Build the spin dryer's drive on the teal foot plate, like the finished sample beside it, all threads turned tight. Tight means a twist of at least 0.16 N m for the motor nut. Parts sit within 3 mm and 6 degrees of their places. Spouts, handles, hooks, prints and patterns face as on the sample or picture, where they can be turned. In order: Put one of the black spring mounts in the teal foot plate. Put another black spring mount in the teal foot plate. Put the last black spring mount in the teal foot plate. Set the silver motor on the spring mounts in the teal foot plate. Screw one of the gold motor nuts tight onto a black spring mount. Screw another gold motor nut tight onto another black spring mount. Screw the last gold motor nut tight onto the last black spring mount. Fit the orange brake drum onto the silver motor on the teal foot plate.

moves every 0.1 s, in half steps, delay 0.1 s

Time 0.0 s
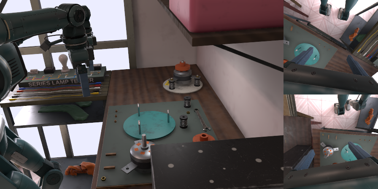C526 R451581436499600500466500594110e405527377 L438593522500600500466500594110e397551584

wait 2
R501500497500502500500
R503502492502504499500
R503504485504508500500
R503504480507510501500e487514484
R506506477507512501500e484514481
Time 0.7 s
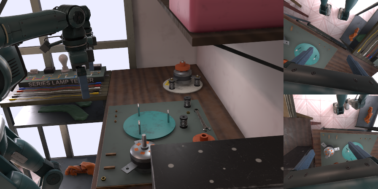C526 R452581433499600502470497595110e404529375 L438593522500600500466500594110e397551584

R505508475509514500500e485524479
R506512472509516500500e483532475
R506516472512516501500e485536474
R505522475513516503500e486542473
R505526479515516503500e490548476
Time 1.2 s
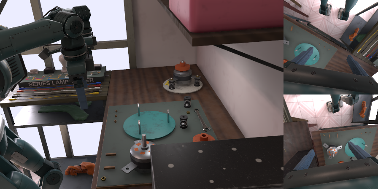C526 R453584426500599513484487598110e400536368 L438593522500600500466501594110e397551584

R505532484516516505500
R505534493517514507500
R505538502517512507500e503562485
R505542511515510508500e512568489
R506542524515506508500e517566494
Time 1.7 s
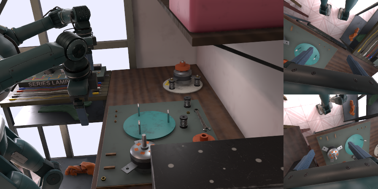C526 R455594424497596529498471596110e398552362 L438593522500600500466501594110e397551584

R507542535515502508500e527564500
R506540546513498509500
R504538556511496508500
R503534563509494509500e548548523 Le500502500
R502528571505490506500e554536531
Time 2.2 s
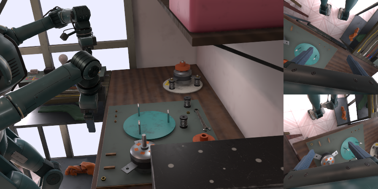C526 R457605436489591541501459591110e406570364 L438593522500600500466500594110e397551584

R502522575502486504500e559524537
R500520574499484503500e560518543
R498514571496484500500e559506546
R494510568492484497500e554494544
R496506563488486495500e550488546
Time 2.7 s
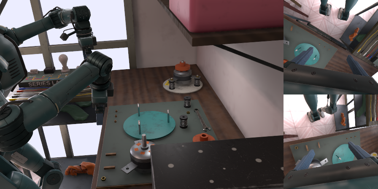C526 R457610456481591538489460591110e422576374 L438593522500600500466500594110e397552584

R497506555487486493500e550476551
R499504547487486491500e544466547
R500500540484488490500e539466545
R500500531483488488500e532462544 Le499494503
R503500523483490488500e525460541
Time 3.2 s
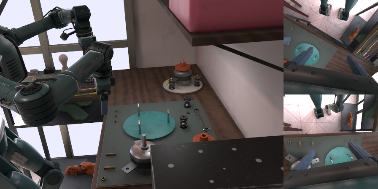C526 R457611470484596522475475593110e436569388 L438593522500600500466500594110e397552584

R507498519485492488500e520462535
R507496514485494488500e515464530
R506496508486496489500e511464526
R507496505488496490500e506468521
R509496504490496489500e505474518
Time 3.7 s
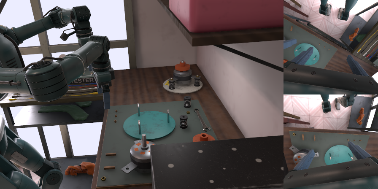C526 R458611473494600506467492594110e441559397 L438593522500600500466500594110e397551584

R507496501491498491500e504478516
R504498500493500495500
R504498500496500497500
hold
R500500500
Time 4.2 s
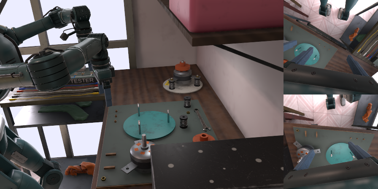C526 R460610474499600500466500594110e442554401 L438593522500600500466500594110e397551584

hold
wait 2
B503499506
B510497519
B519495534
B526493548
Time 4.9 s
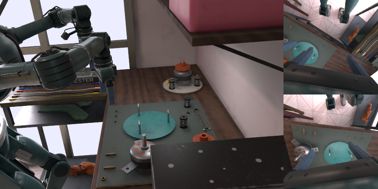C526 R463610478500600500462500592110e446554404 L439593526500600500463500593110e396551586

B532492558
B536492565
B538491569
B537491569
B535492565
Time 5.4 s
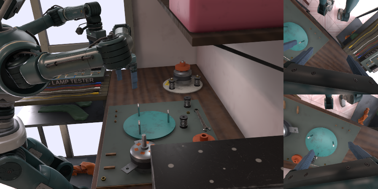C526 R480610511499600500441500581110e480554432 L446593551500600500442501581110e390551598

B531493558
B526494548
B519495535
B510497520
hold
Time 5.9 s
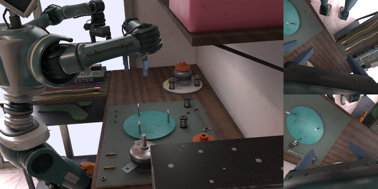C526 R488610539499600499427500568110e503554465 L446593572500600499428501569110e381551608

hold
hold
hold
hold
hold
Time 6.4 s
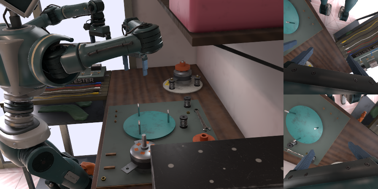C526 R487610539499600500427500568110e504554466 L446593572500600500427500569110e381551609

R506502490500504500497
R515506477500508500488
R529510456500512500500
R542514436499518498489
R550518423500522500500
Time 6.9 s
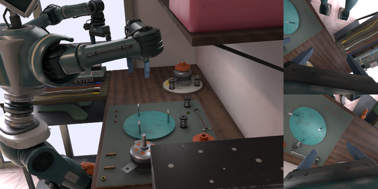C526 R492612532500600500432500573094e504555460 L446593572500600500427501569110e381551609

R555518418500524500487
R556518416500526500500
R554520416500526500488
R554520416499524498500
R557520417499524498493
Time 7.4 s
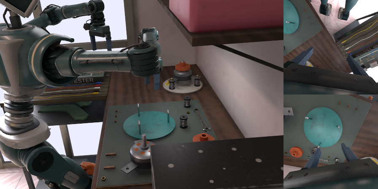C526 R507617509500600500452499587066e500562436 L446593572500600500427501569110e381551609

R557520417500526500500
R556520416498526501497
R556520416497524499500
R556520416499526498500
R556518416500526500500
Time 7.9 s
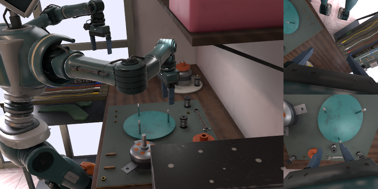C526 R522623485500600500474500597057e491567419 L446593572500600500427501569110e381551609

R557520417500524500500
R557520417499524498500
R556520416499526498500
R556520416499526498500e484510486
R556520416500524500500e489510492
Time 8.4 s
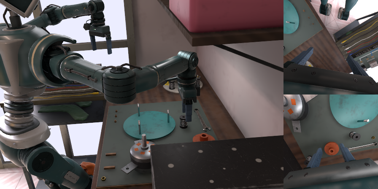C526 R537628461500600500499500600057e483570410 L446593572500600500427501569110e381551609

R554520416500524500500e494504496
R554520416497526499500e499500503
R556520416497526499500
R557520417499524498500
R552518422499522498500
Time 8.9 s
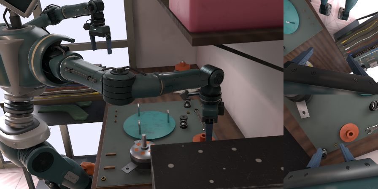C526 R552634438499600500523500597057e483571410 L446593572500600500427500569110e381551609

R544516433499520498500
R532512452497516499500
R521506471498510501500
R510502488500504500500
R503500496
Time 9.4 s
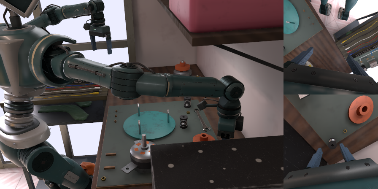C526 R561637424499600500537500593057e488569415 L446593572500600500427500569110e381551609

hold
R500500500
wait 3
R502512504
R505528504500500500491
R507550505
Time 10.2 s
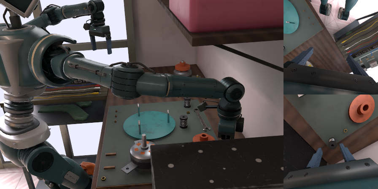C526 R562639424500600500537500593056e488569416 L446593572500600500427500569110e381551609

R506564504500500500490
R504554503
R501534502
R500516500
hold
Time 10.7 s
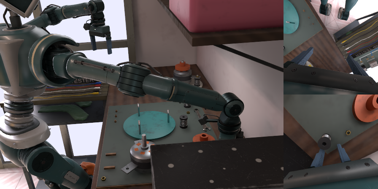C526 R563652425500600500537500593042e493571421 L446593572500600500427500569110e381551609

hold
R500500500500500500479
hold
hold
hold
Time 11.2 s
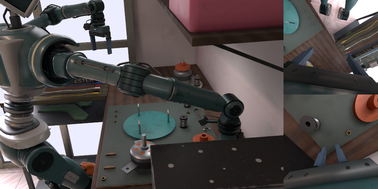C526 R563652425500600500537500593026e493571422 L446593572500600500427500569110e381551609

hold
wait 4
R491490500500500500505
R479478502500500500518
R459462503502498499500
R441452503502498499518
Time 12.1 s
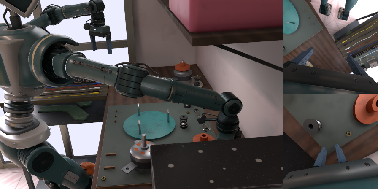C526 R561650425500600500537500593034e490571418 L446593572500600500427500569110e381551609

R429452502e432514432
R427464501500498500509
R445488501
R466506499
R485508501
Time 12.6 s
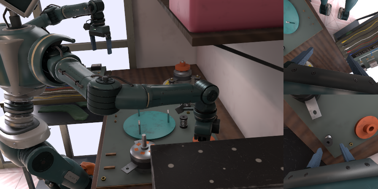C526 R543640425501600500536500593057e473573401 L446593572500600500427500569110e381551609

hold
R498502501
hold
hold
hold
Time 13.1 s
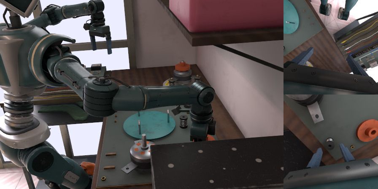C526 R541641426500600500535500593057e472573400 L446593572500600500427500569110e381551609

R497500499
R494500496
hold
hold
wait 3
R500508500
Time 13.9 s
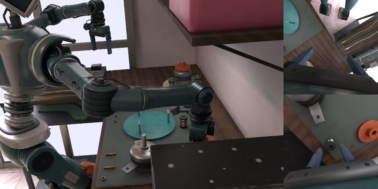C526 R541641425500600500535500594057e471573400 L446593572500600500427500569110e381551609

R500520500501500502490
R499536498
R500546500500500500486
R500540500
R500526500
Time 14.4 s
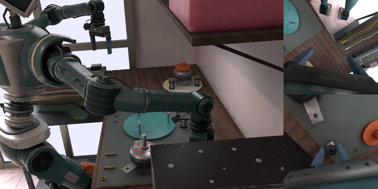C526 R541650425500600500536500593042e473573401 L446593572500600500427500569110e381551609

R500512500
R500504500
hold
R500500500500500500479
hold
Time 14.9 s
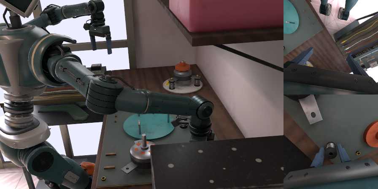C526 R541652425500600500536500593040e474572402 L446593572500600500427500569110e381551609

hold
hold
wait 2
R494496510
R486492525
R474484547e487506491
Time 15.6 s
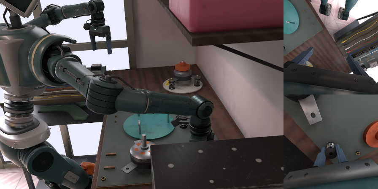C526 R540652426500600500536500593032e474572402 L446593572500600500427500569110e381551609

R462478566
R455474579
R451472585
R448472587503498501500
R448472587e512500510
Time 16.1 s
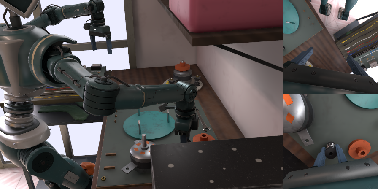C526 R530646444500600499536501593032e472572401 L446593572500600500427500569110e381551609

R451472588e518502513
R451474588e526500520
R449476589
R449476589
R449476589
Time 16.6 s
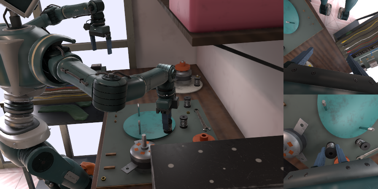C526 R516638469500600500535500594032e478572405 L446593572500600500427500569110e381551609

R449476589
R449476589
R448476587
R448476587
R450476586503498501500e543476579
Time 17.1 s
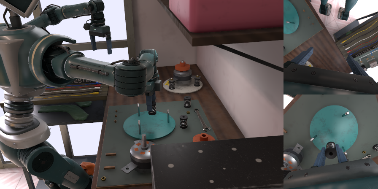C526 R502632494500600499535501594032e492568420 L446593572500600500427500569110e381551609

R452478583
R458480573
R470490551500500500500
R482496531
R492500515
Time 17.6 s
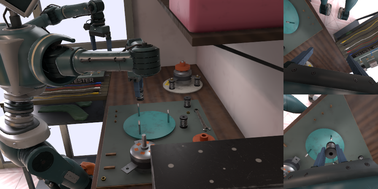C526 R490627514500600500534500594032e502563441 L446593572500600500427500569110e381551609

hold
hold
hold
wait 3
R496510497
R494524496
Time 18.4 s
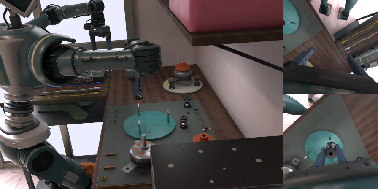C526 R489627516500600500534500594032e502563443 L446593572500600500427500569110e381551609

R493532499
R495532498
R497526499
R498518501
R500508500
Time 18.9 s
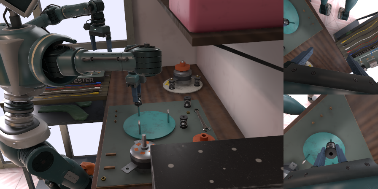C526 R488634516500600500534500594032e503565443 L446593572500600500427500569110e381551609

R500502500
hold
hold
R500508500
R500518500e501500502
R500534500e503500505
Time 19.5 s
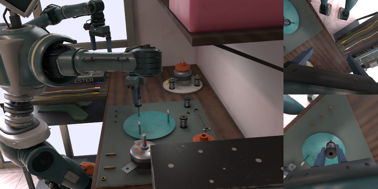C526 R488636516500600500534500594032e503566444 L446593572500600500427500569110e381551609

R500544500e504512507
R499546498e503518510
R500542500e502514508
R500530500e502508504
R500516500e501504506
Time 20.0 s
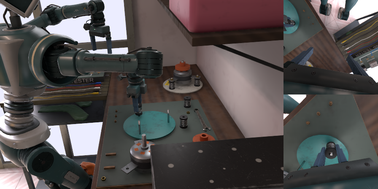C526 R488647516500600500534500594032e503569446 L446593572500600500427500569110e381551609

R500508500
hold
hold
R499500498500500500517
hold
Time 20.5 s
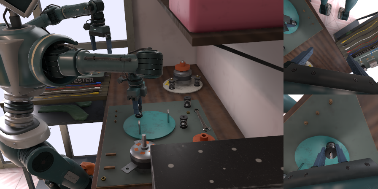C526 R488649516500600500534500594032e504569447 L446593572500600500427500569110e381551609

hold
R500498500
hold
hold
hold
R501490502
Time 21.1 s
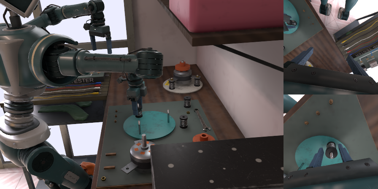C526 R488649516500600500534500594049e504569447 L446593572500600500427500569110e381551609

R503474501
R505452502
R513436504500500500503
R536436513
R561448523500498500504
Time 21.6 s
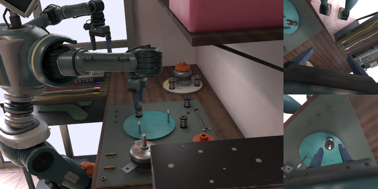C526 R490638516500600500534500594052e503566445 L446593572500600500427500569110e381551609

R578476530
R588500532
R591512532e507498541
R589516533499500498500e507498546
R590516535
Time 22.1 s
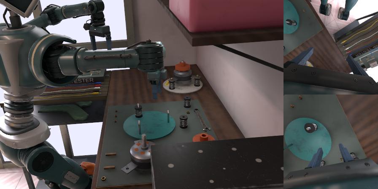C526 R513634525499600500533500594053e504564450 L446593572500600500427500569110e381551609

R591518532499498498503
R591516532
R588516532
R581518531
R569518525
